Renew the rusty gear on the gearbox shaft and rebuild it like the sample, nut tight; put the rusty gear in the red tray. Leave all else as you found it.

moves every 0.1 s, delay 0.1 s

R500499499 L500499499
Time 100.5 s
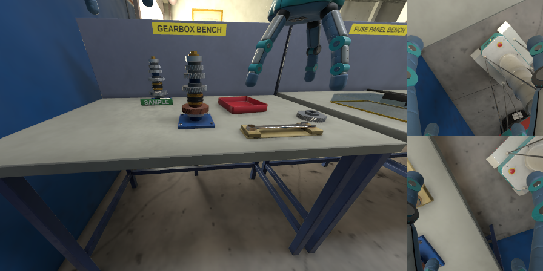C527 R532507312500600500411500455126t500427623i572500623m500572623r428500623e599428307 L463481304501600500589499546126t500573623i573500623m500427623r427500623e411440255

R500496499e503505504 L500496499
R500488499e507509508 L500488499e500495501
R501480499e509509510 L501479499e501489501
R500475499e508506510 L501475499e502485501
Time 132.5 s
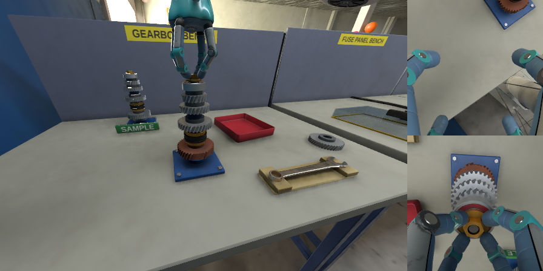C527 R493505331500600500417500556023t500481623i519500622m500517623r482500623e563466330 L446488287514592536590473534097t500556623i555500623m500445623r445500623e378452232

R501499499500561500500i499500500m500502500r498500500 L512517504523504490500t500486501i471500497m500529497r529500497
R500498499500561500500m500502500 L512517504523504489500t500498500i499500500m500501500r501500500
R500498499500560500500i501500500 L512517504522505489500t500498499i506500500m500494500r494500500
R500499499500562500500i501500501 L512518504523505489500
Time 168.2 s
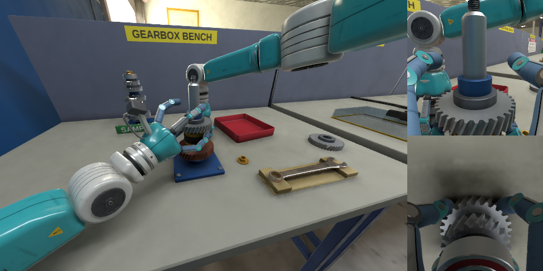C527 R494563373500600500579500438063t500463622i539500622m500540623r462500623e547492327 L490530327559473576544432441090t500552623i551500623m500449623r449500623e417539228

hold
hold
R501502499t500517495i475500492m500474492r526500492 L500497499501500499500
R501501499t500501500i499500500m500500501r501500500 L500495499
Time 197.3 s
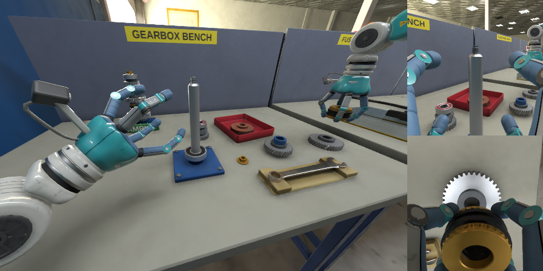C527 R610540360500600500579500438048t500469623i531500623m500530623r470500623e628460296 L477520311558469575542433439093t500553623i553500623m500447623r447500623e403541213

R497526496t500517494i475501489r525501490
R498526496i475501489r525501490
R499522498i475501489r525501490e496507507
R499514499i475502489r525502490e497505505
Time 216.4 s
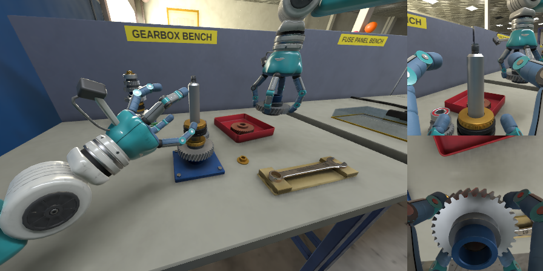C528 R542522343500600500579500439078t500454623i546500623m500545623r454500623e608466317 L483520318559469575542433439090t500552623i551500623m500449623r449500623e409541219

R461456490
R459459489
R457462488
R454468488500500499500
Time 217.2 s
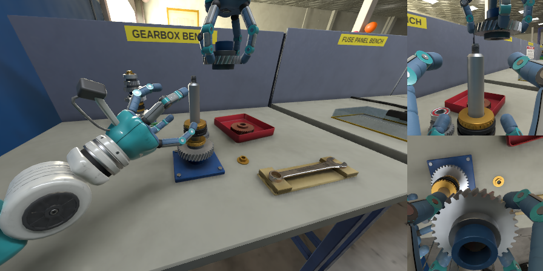C528 R504498333501600500579500438078t500454623i546500623m500545623r454500623e571460329 L483520318559469575542433439090t500552623i551500623m500449623r449500623e409541219

R471502491i463501489r537501489
R484510494i463501489r537501489
R493515497i463501489r537501489
R498514499i463501489r537501489
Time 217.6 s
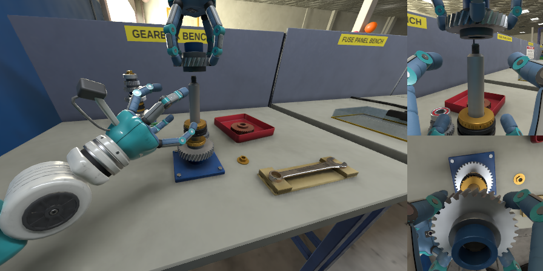C527 R493502330501600500579500438078t500454623i546500623m500545623r454500623e563463330 L483520318559469575542433439090t500552623i551500623m500449623r449500623e409541219

R500509499i463501488r537501488
R500509498i463501488r537501488
R501510498i463502489r537502489
R500515498i463502489r536502489
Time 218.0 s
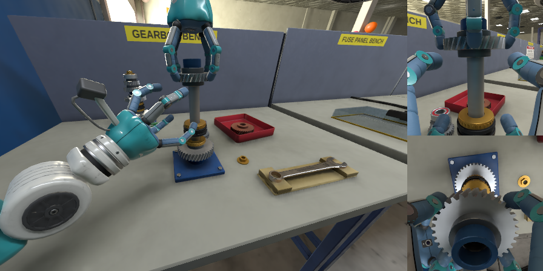C527 R493506331501600501579500438078t500454623i546500623m500545623r455500623e563465330 L483520318559469575542433439090t500552623i551500623m500449623r449500623e409541220

R499515499i463502489r536502489 L500499500
R499514499i463502489r536502489 L505498505
R499514498i463502489r536502489 L511498511
R499515499i463502489r536502489 L515498517
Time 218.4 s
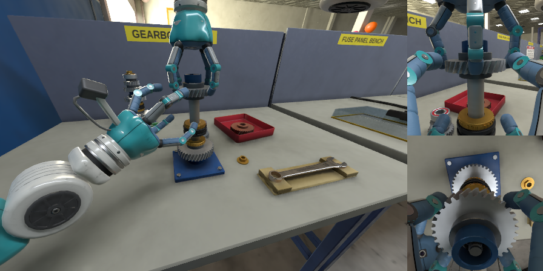C527 R493514331501600501579500438078t500454623i546500623m500545623r455500623e564469331 L483520319559469575542433439090t500552623i551500623m500449623r449500623e410541221

R499514499i463502489r536502489e501505500 L515498519
R499511498i463502489r536502489 L511495513
R499508498i463502489r536502489 L506493505
Ri463502489r536502489 L502495501
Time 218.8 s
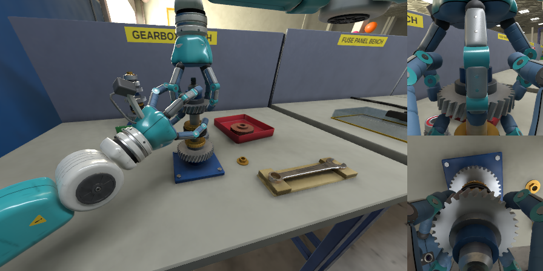C528 R493523330500600501579500439078t500454623i546500623m500545623r455500623e564473331 L489520327559469575542433439090t500552623i551500623m500449623r449500623e416539228

R499498499i463502489r536502489
Ri463502489r536502489
Ri463502489r536502489
Ri463502489r536502489
Ri463502489r536502489
Ri463502489r536502489
Ri463502489r536502489 L499498498
Ri463502489r536502489
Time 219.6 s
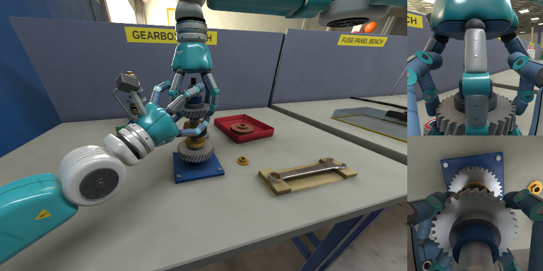C528 R493524330501600500579500439078t500454623i546500623m500545623r455500623e564473331 L490519327559469575542433439090t500552623i551500623m500448623r449500623e416538228

Ri463502489r536502489
Ri463502489r536502489
Ri463502489r536502489
R499498499t500510499i480501497m500481497r520501497
R499497499t500499500i500500501m500499500r500500501
Rt500498500i501500500m500501500r499500500
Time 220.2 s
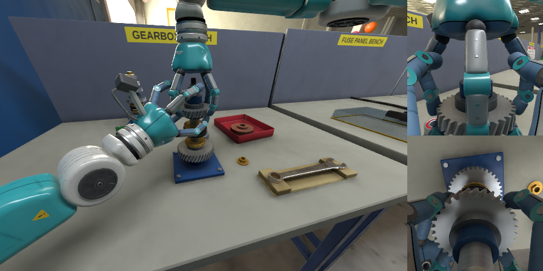C528 R493524331500600500579500439078t500454623i546500623m500546623r455500623e564473331 L489519327559469575542433439090t500552623i551500623m500448623r449500623e416538228

R499495499t500497500i502500500m500502500r497500500
R500491499t500497500i503500500m500503500r497500500
R500485498t500494500i505500500m500506500r494500500 Lm500503500
R501476498m500505500 L501498499r503500500
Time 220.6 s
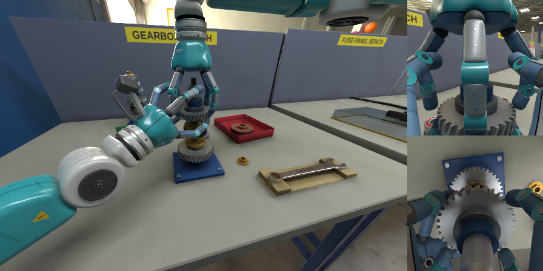C528 R492523331500600501579500439084t500451623i549500624m500549623r452500624e564473331 L489520327559470575542433439092t500552623i551500623m500446623r446500623e416539228

R501464499t500497500 L501503498m500504500
R501458500 L501507498500500500500r504500500
R501457501 L501507499m500505500r505500501
R501465505 L501505499500500501500
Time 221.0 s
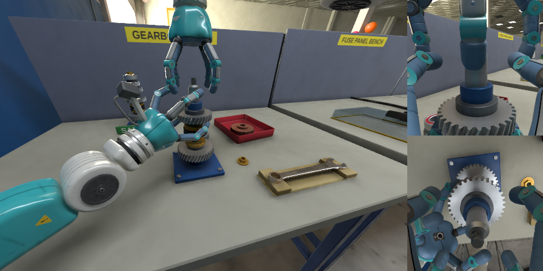C528 R492507331500600501579500439093t500446623i553500624m500553623r447500624e563464330 L489523327559470575542432440092t500552623i551500623m500446623r446500623e416538228

R501475512 L501505499r505500501
R501486523 L500507499499500501500m500505501
R502495535 L500508500m500503501r502500500
R502505542 L500508500499500501500m500501501r500500499
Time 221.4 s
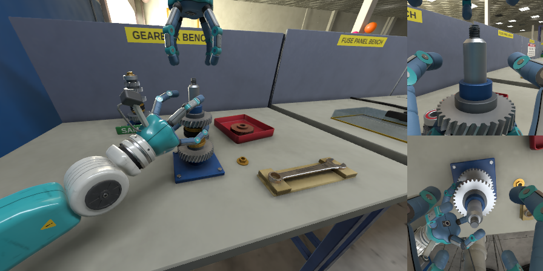C527 R493499336500600500579500438093t500446623i553500624m500553623r447500624e562461330 L490525327559470575543433440089t500552623i551500623m500450623r450500624e416538228

R503513544 L501507500r499500500
R503522541 L501506499499499501500m500499500r498500500
R502531536 L500506499
R502539528 L497504495499500500500
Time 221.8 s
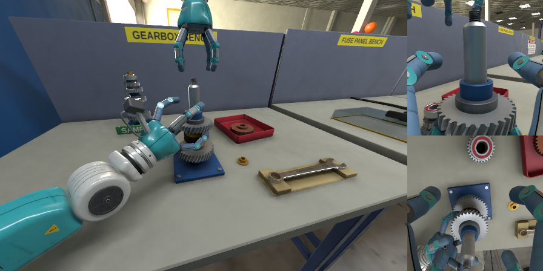C527 R493504355500600500579500438093t500446623i554500624m500553623r447500624e559464330 L490529327559472576544432441089t500552623i551500623m500450624r449500623e416539228

R501545521 L492502489m500499500
R501547518 L487500481
R501547517 L481499476
R502546516 L481499475
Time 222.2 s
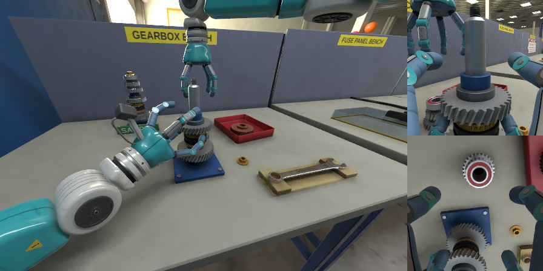C527 R494523365501600500579500439093t500446623i554500624m500553623r447500624e556473330 L486531323559473576544432441089t500552623i551500623m500449624r449500623e413540224

R502542514 L485499480
R501533511 L491498487
R501523508 L496498494
R500512505
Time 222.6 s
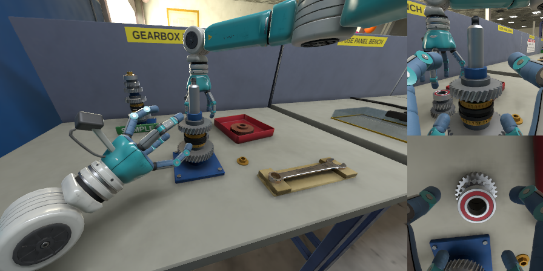C527 R494541372501600500579500439093t500446623i554500624m500553623r447500624e552482329 L480531315559473576544432442090t500552623i551500623m500449624r449500623e406541215

R500504501
hold
R501498499
hold
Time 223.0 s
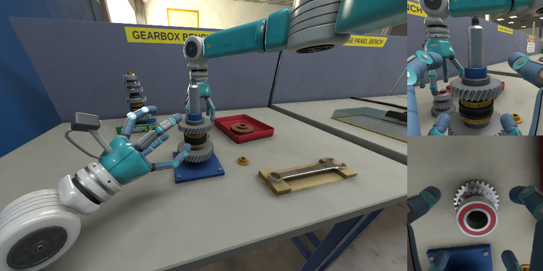C527 R494545373500600500579500439093t500446623i554500624m500553623r447500624e550484329 L480531314559473576544432441090t500552623i551500623m500449624r449500623e406541215

hold
hold
hold
R501498499
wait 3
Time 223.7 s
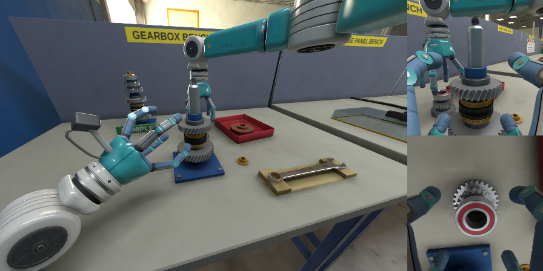C527 R494545373500600500579500439093t500446623i554500624m500553623r447500624e550484329 L480531314559473576544432441090t500552623i551500623m500449624r449500623e406541215

R500506499t500503500i499500500m500499500r501500500
R501513499t500510500i489500500m500489500r511500500
R501522499t500503500i498500500m500497500r502500500
R500526499t500506500i492500500m500491500r508500500
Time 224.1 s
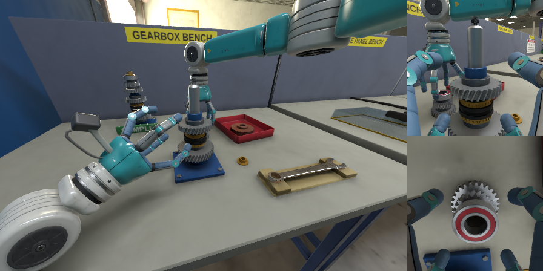C527 R495549374500600500579500439084t500452624i549500624m500549623r451500624e550486329 L480531314559473576544432441090t500552623i551500623m500449624r449500623e406541215

R500527498t500498500i502500500m500502500r498500500
R500524499
R500519499
R501511500
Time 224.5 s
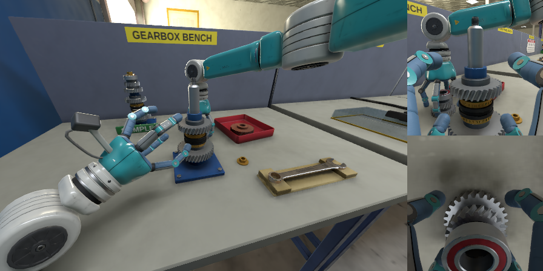C527 R494561373500600500579500439083t500451624i549500624m500548623r452500624e548492327 L480531314559473576544432441090t500552623i551500623m500449624r449500623e406541215

R500505499
R501501499
hold
hold
Rt500508500i493500500m500492500r507500500
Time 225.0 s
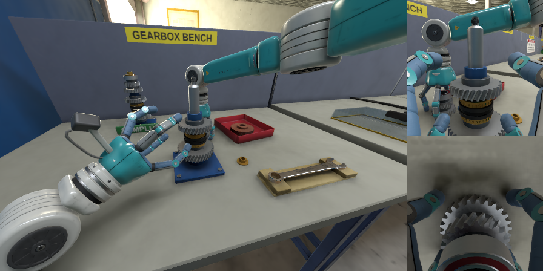C527 R494563373500600500579500439085t500451624i550500624m500549623r451500624e547493326 L480531314559473576544432441090t500552623i551500623m500449624r449500623e406541215

Rt500512500i489500500m500489500r511500500
Rm500489500r511500500
Rt500505500i490500500m500494500r510500500
Rt500500499i498500499m500500499r502500499
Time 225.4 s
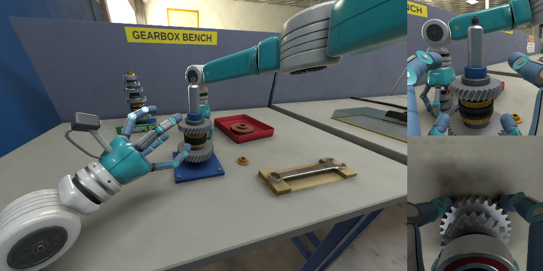C527 R494563373500600500579500439068t500460624i541500624m500541624r460500624e547493326 L480531314559473576544432441090t500552623i551500623m500449624r449500623e406541215

Rt500514496i481500495m500481495r519500495
Rt500527490i464500485m500463485r536500485
Rt500536484i453500475m500452475r547500474
hold
Rm500454476r546500475
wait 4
R500496499
hold
hold
R500488499 L496497493499500501500
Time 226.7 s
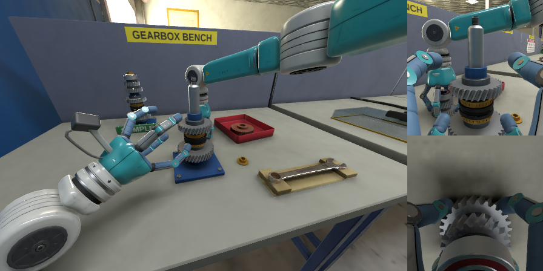C528 R494563373501600500579500439063t500462622i539500623m500539622r462500623e547493326 L480531314559473576544432441090t500552623i551500623m500449624r449500623e406541215

R500477499 L490495486497500502500
R500461500 L482493479495500504500
R499448498500500501500 L476491475494500505500
R500441496 L467489479493500506500
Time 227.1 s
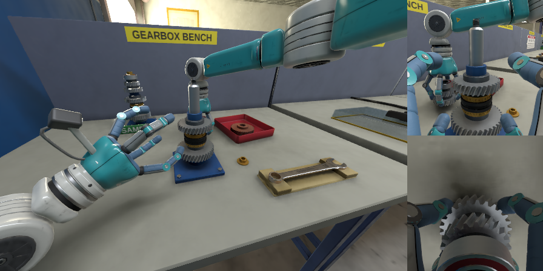C528 R495553373500600500579500439063t500462622i539500623m500539622r462500623e550487328 L474529308560480577547431445090t500552623i551500623m500449624r449500623e399541206

R500440491 L461488486492500507500
R499442485 L459488494492500506500
R499443481 L463488499493500505500
R500443479 L471491501495500504500
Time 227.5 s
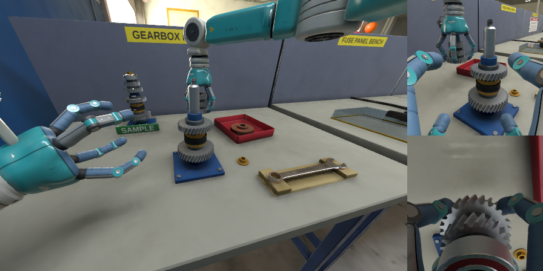C528 R494533370500600500579500439063t500462622i539500623m500539622r462500623e555478330 L460526303561493579553429453090t500552623i551500623m500449624r449500623e388533201

R500444478 L482494501497500503500
R499446474 L491496500
R498451470
R498460463
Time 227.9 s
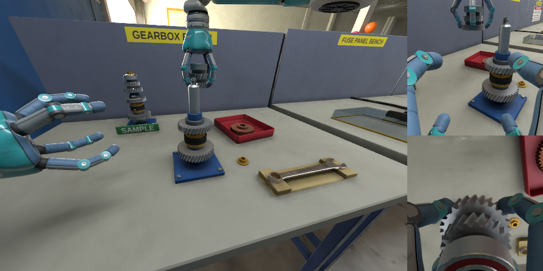C528 R494511360500600500579501438063t500462622i539500623m500539622r462500623e559467330 L451524304561500579556429456090t500552623i551500623m500449624r449500623e379523201

R498469455
R499480451
R499489453
R499500462
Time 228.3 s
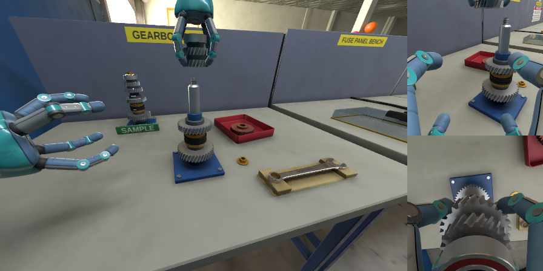C528 R493499343500600501579501438063t500462622i539500623m500539622r462500623e562461330 L451524304561500579556429456090t500552623i551500623m500449624r449500623e379523201

R499508473
R499515484
R500517492
R500514497
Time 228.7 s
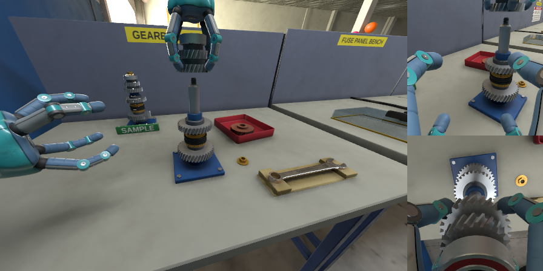C528 R493503331500600501579501438063t500462622i539500623m500539622r462500623e564462330 L451524304561500579556429456090t500552623i551500623m500449624r449500623e379523201

R500510499
R500508499
R501510498
R501512498
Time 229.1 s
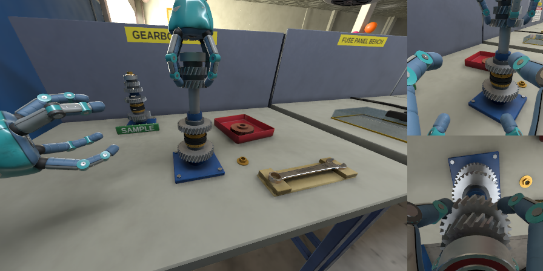C528 R493509330500600500579500438063t500462622i539500623m500539622r462500623e564466330 L451524304561500579556429456090t500552623i551500623m500449624r449500623e379523201

R500514498
R500514498
R500513498
R500512498
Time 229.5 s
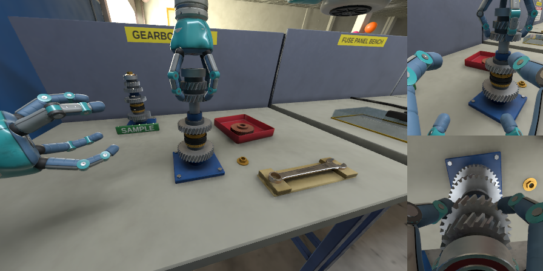C528 R493517330500600500579500438063t500462622i539500623m500539622r462500623e564470330 L451524304561500579556429456090t500552623i551500623m500449624r449500623e379523201

R500510498
R500507498
R500505498
R500502498
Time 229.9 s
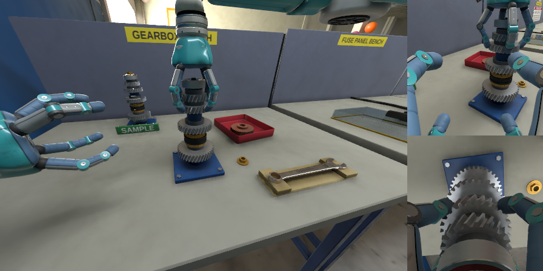C528 R493523330500600500579500438063t500462622i539500623m500539622r462500623e564473331 L451524304561500579556429456090t500552623i551500623m500449624r449500623e379523201

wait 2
R500499498t500518495i474500492m500474492r526500492
R500498498t500501500i499500500m500499500r501500500
Rt500499500i501500500m500501500r499500500
R500496498t500498500i502500500m500502500r498500500
R501492498t500497500i503500500m500503500r497500500
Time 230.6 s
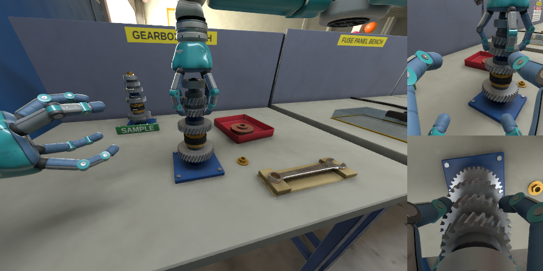C527 R493524330500600500579500438067t500460623i541500623m500541623r460500623e564473331 L451524304561500579556429456090t500552623i551500623m500449624r449500623e379523201

R501485499
R501477499
R501471500t500499500r498500500
R501468500t500499500
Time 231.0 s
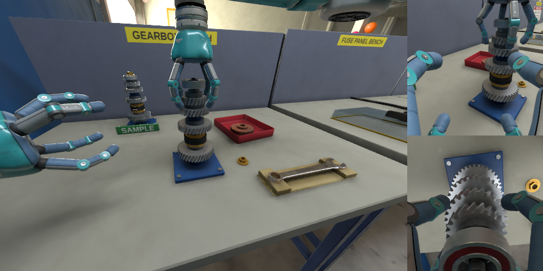C527 R493518330500600500579500439072t500458623i544500623m500543623r458500623e564470331 L451524304561500579556429456090t500552623i551500623m500449624r449500623e379523201

R500469499
R500476499
R500483499
R501491499
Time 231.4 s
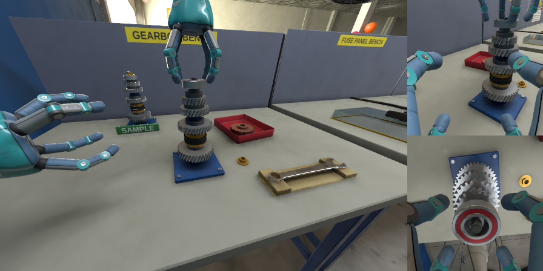C527 R493506330500600500579501438073t500457623i544500623m500543623r457500623e564464330 L451524304561500579556429456090t500552623i551500623m500449624r449500623e379523201

hold
hold
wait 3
R500500500
hold
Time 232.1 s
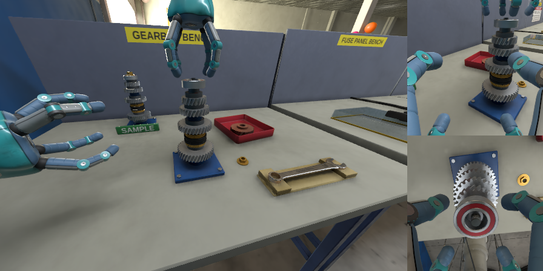C527 R493504330500600500579500438073t500457623i544500623m500543623r457500623e564463330 L451524304561500579556429456090t500552623i551500623m500449624r449500623e379523201

hold
hold
Rt500517501i488500501m500488501r512500501
Rt500519501i489500502m500490502r511500502
Rt500519500i489500501m500490501r511500501
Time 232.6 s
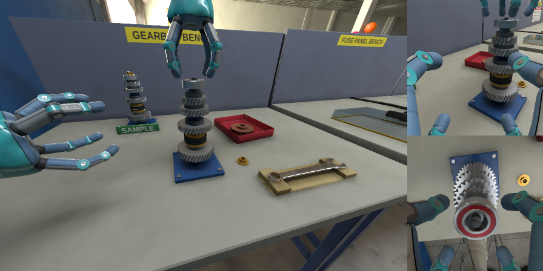C527 R493505330500600500579500438069t500459623i542500623m500542623r458500623e564464330 L451524304561500579556429456090t500552623i551500623m500449624r449500623e379523201

Rt500512499i488500500m500489500r512500500
Ri487500499m500488500r513500499
Rt500503500i488500499m500488499r511500499
Rm500491499
